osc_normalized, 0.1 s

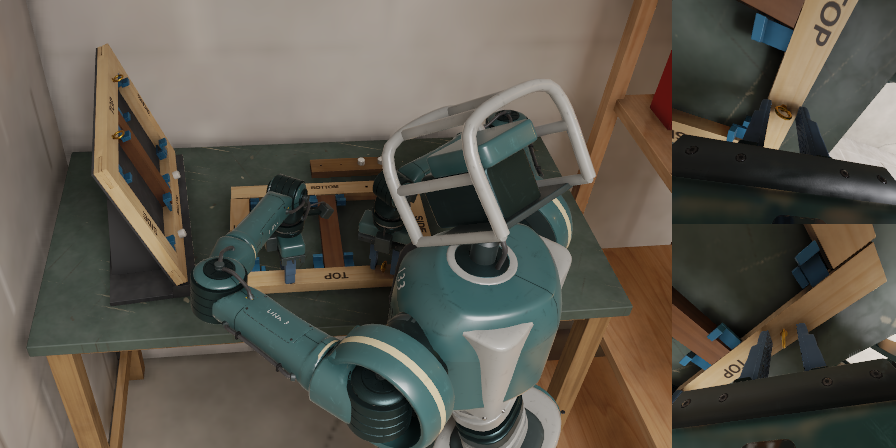R 299 -215 44, 0 0 -100, -96 -28 0, 32. L 448 -81 44, 0 0 -100, -77 63 0, 32. Base. Camera -212 761 1149, 40 -62 -67, -82 -57 4

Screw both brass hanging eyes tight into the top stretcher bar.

[0.003, 0.002, 0.006, 0.000, 0.000, 0.339, 0.42, 0.000, 0.000, -0.002, 0.000, 0.000, 0.345, 0.42, 0.000, 0.000, 0.000]
